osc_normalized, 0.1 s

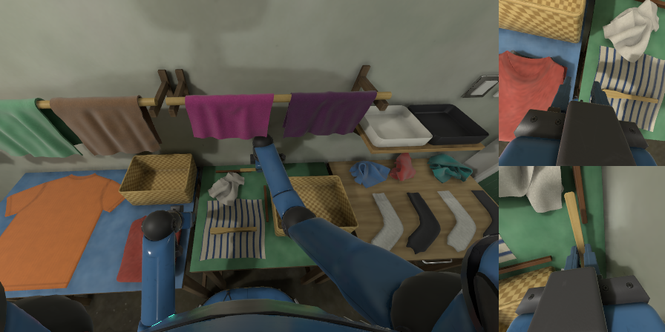R 666 -83 837, 21 -1 -98, 98 -1 21, 13. L 405 213 897, 47 0 -88, -1 -100 0, 40. Base. Head -3 52. Camera 106 -4 1565, 62 -3 -78, -5 -100 0

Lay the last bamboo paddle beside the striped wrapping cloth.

[-0.039, 0.092, 0.019, 0.000, 0.000, 0.000, 1.00, 0.000, 0.000, 0.000, 0.000, 0.000, 0.000, 0.15, 0.000, 0.000, 0.000, 0.000, 0.000]
